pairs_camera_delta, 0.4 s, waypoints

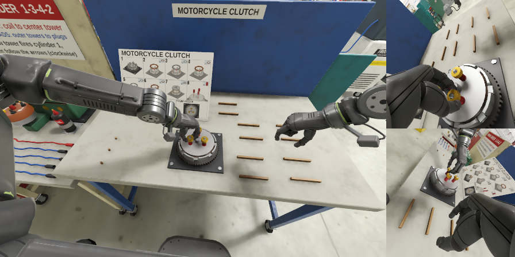R 288 39 442, 0 66 75, -90 -33 29, 27, tips 13 12 105, 12 66 105, 5 37 62, -8 34 55, -18 33 50. L -13 34 519, -1 67 74, -87 37 -34, 17, tips 14 -27 104, 20 -56 105, 5 -56 105, -8 -34 54, -18 -33 49. Base. Camera 508, 0 -66 -75

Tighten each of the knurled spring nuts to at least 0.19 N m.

R: position x=-1 y=+0 z=-1 rotation rx=-0.2 ry=+0.5 rz=+0.5 grip=+1 thumb thumb_x=+0 thumb_y=+0 thumb_z=+0 index index_x=+0 index_y=+0 index_z=+0 middle middle_x=+0 middle_y=+0 middle_z=-1 ring ring_x=+1 ring_y=+0 ring_z=+0 little little_x=+0 little_y=-1 little_z=+0 | L: position x=+0 y=-1 z=+1 rotation rx=+0.1 ry=+19.2 rz=+20.8 grip=-16 thumb thumb_x=+2 thumb_y=-26 thumb_z=-12 index index_x=-2 index_y=+18 index_z=-6 middle middle_x=-1 middle_y=+17 middle_z=-7 ring ring_x=+0 ring_y=+0 ring_z=-3 little little_x=+1 little_y=-1 little_z=-3 | base forward=+0 left=+0 turn_left=+0.0
